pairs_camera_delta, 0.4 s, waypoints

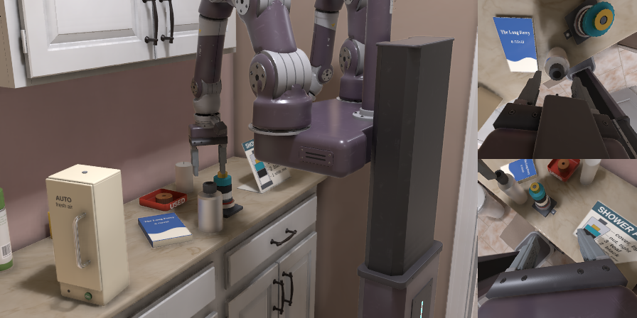R 120 -76 1666, -54 83 9, -26 -27 93, 75. L -79 28 1465, 2 96 28, 97 -8 22, 61. Base. Camera 614, -1 -96 -29

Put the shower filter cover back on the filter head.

R: position x=+0 y=+0 z=+0 rotation rx=+0.0 ry=-0.1 rz=-0.1 | L: position x=+0 y=+3 z=-2 rotation rx=-0.2 ry=-4.7 rz=-1.5 | base forward=+0 left=+0 turn_left=+0.0
